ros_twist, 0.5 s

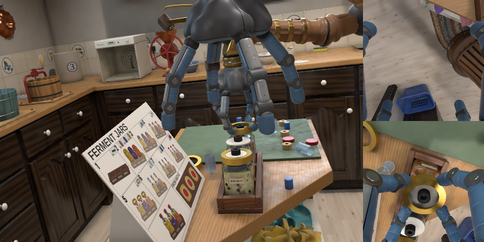R 524 -293 156, 0 0 -100, -60 80 0, 71, tips 0 -43 179, 45 0 178, 0 48 179, -46 0 179. L 712 192 345, 0 0 -100, 0 -100 0, 195, tips 0 110 179, 110 0 179, 0 -110 179, -110 0 179. Base. Camera 912 736 491, -19 -94 -26, -96 24 -14

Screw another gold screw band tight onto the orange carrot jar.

right_twist: {linear: {x: 0.000, y: 0.000, z: -0.008}, angular: {x: 0.00, y: 0.00, z: -0.35}}
right_gripper: {position: 0.057}
right_thumb: {thumb_x: 0.000, thumb_y: 0.000, thumb_z: 0.000}
right_index: {index_x: 0.000, index_y: 0.000, index_z: 0.000}
right_middle: {middle_x: 0.000, middle_y: 0.000, middle_z: 0.000}
right_ring: {ring_x: 0.000, ring_y: 0.000, ring_z: 0.000}
left_twist: {linear: {x: 0.000, y: 0.000, z: 0.000}, angular: {x: 0.00, y: 0.00, z: 0.00}}
left_gripper: {position: 0.195}
left_thumb: {thumb_x: 0.000, thumb_y: 0.000, thumb_z: 0.000}
left_index: {index_x: 0.000, index_y: 0.000, index_z: 0.000}
left_middle: {middle_x: 0.000, middle_y: 0.000, middle_z: 0.000}
left_ring: {ring_x: 0.000, ring_y: 0.000, ring_z: 0.000}
cmd_vel: {linear: {x: 0.000, y: 0.000}, angular: {z: 0.000}}
